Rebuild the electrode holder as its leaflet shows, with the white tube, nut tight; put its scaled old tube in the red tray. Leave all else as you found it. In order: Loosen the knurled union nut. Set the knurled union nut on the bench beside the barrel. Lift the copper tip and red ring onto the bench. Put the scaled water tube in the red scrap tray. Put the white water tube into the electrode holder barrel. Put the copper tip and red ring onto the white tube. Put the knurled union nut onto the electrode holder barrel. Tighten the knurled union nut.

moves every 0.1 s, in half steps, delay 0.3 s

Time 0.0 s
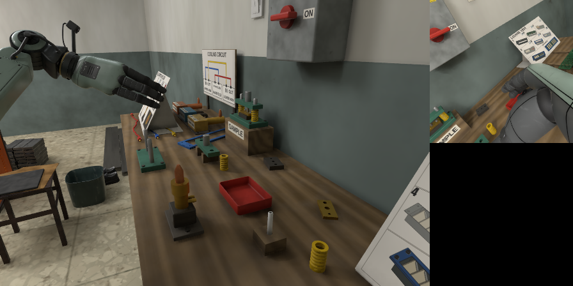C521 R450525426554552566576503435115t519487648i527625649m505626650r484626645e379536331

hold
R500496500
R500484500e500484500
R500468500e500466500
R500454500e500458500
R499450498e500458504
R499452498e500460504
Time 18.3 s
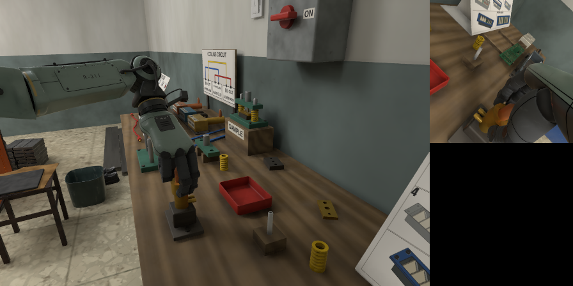C521 R477571377499600500566501425032t519530648i531581650m508582649r487549573e397509332

R500498500502426499500r500501497
R500498500502432499500
R500500500502436499500
R500498500502440499500r499502499
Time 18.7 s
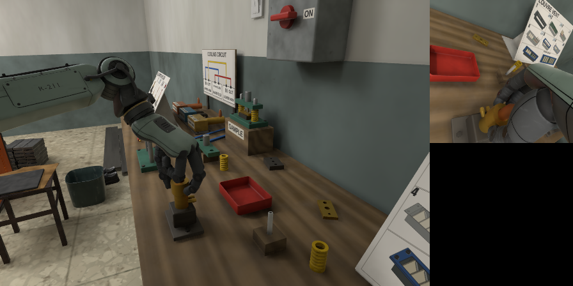C521 R477571376499600499597501477032t519530648i531581650m508582650r487550570e386513318

R500498500502444499500
R501498502502446499500
R501498502503448501500
R500498500503448501500
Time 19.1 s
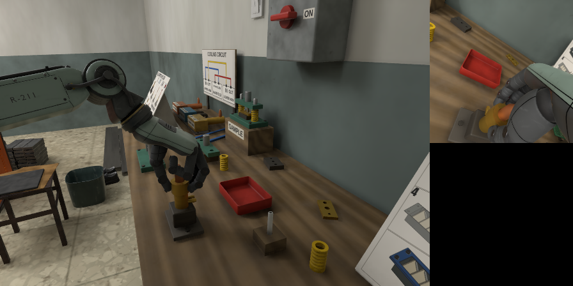C521 R477571376500600499597500523032t519530648i531581650m508582650r486551568e381514312

R500498500502448499500
R501498502500448500500
R501498502500448500500
R501498502500446500500
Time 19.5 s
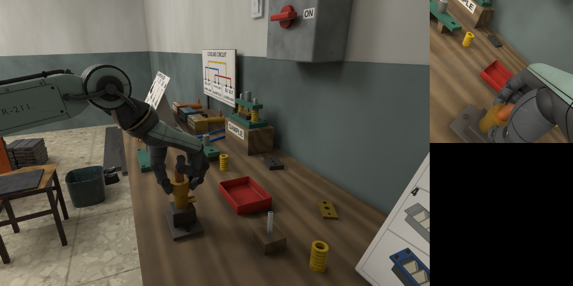C521 R477571376500600500581500559032t519530649i531581650m508582650r486552568e381514310

R500498500500442500500
R501498502500438500500
R501498502501436502500
R500498500501430502500t505530490
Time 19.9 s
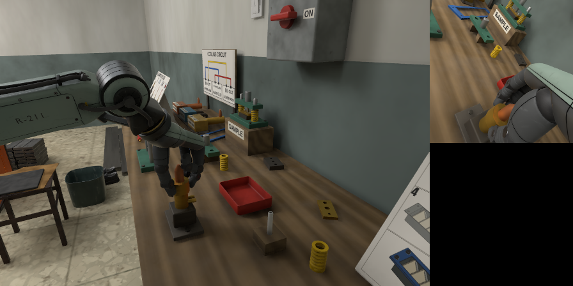C521 R477571376500600500549500587032t519530649i531581650m508582650r486552568e388513312

R501498502498424501500
R499500503498418501500
R498500501498414501500
R498498501499412503500
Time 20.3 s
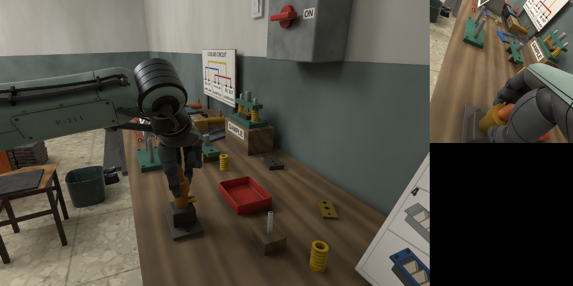C521 R477571376500600500498500600032t520530649i531581650m508581650r486552568e402510316

R498500501499408503500
R498500501498406501500
R498498501498408501500
R498498501497408502500
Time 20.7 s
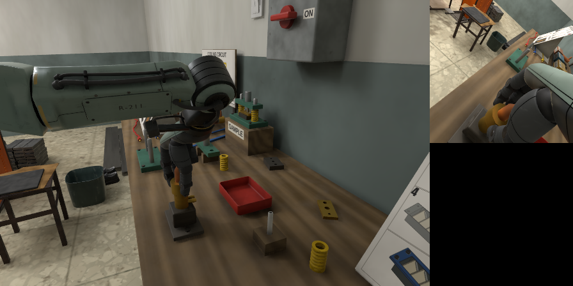C521 R477571376501600501436500577032t521530648i531581650m508581650r486552568e421501325

R498500501496408500500t501530490
R497498499497434499500
R497498499497470499500
hold
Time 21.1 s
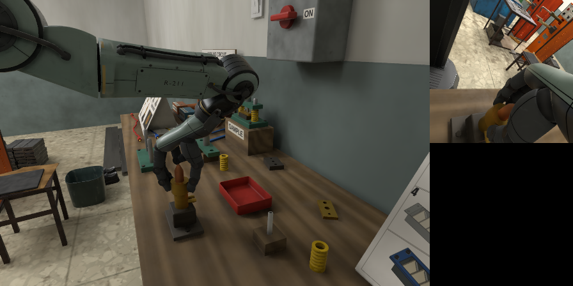C521 R477571377500600501401500517032t521530648i531581650m508581650r486552568e435488338

hold
R497498499498502501500t501521495i498489497m500491497
R498498501498504501500t501506499i499497499m500497499
R500500500500510500500t501500500i500501500m500501500
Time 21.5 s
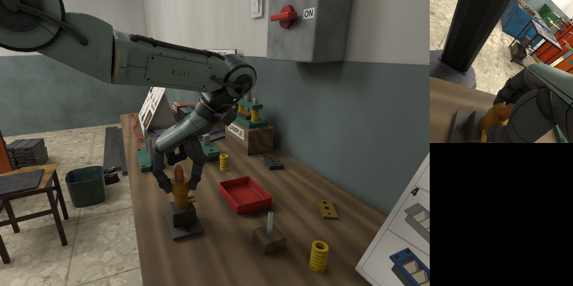C521 R477570377500600500400500504032t520530648i531581650m508581650r486552568e437486341

R499500498499522498500t501500500
R499500498499550498500t500500499i500501500m500501500
R499500498500576500500t500500499i500501500
R499500498501586502500t500498500i500503500m500503500
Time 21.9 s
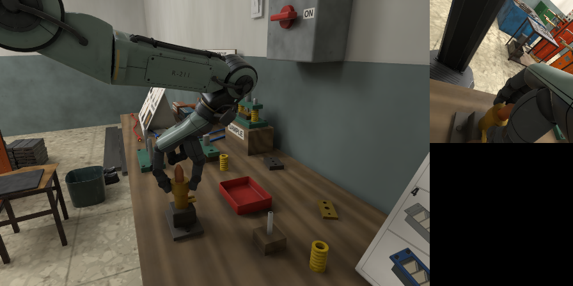C521 R477570377500600500401500513036t521528649i531583650m508583650r486552568e436487339

R499500498500588500500t500496500i500506500m500505500r500498504
R497502499500590500500i499504500r501497507
R497502499502592499500t500498500r501497508
R499502498502590499500t500500501r500499507
